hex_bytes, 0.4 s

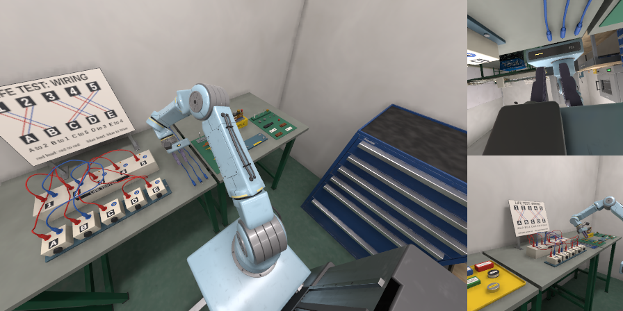R -244 547 453, 40 74 -54, 81 0 59, 21. Base. Camera 1497, 0 74 67, 100 0 0

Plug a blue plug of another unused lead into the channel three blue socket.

8768039C77D17927BDB67800800800
